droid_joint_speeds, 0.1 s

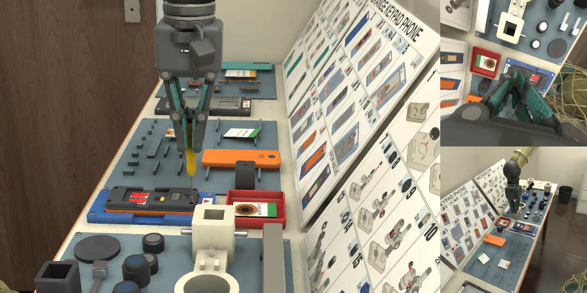R joints 126 34 39 118 -72 -53 153, 638 -156 126, -1 0 -100, -100 -3 1, 6. Torso joints 676. Base. Camera 726 -852 404, -6 92 -39, 100 7 0

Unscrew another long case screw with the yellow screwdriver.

[0.00, 0.01, -0.02, 0.01, -0.02, 0.04, 0.08, 1.00, 0.000, 0.000, 0.000, 0.00]
